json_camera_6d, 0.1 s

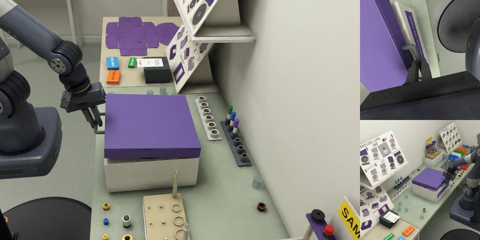R -250 8 989, 20 75 63, -97 26 0, 10. Base. Camera 792, 6 -79 -61
{"arm": {"position": [-0.250, 0.008, 0.989], "rotation": [0.166, 0.613, -0.773, -0.967, 0.256, -0.004], "gripper": 0.010}, "base": [0.000, 0.000, 0.000]}

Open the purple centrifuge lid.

{"arm": {"position": [-0.237, -0.028, 0.963], "rotation": [0.157, 0.613, -0.774, -0.961, 0.275, 0.022], "gripper": 0.007}, "base": [0.000, 0.000, 0.000]}
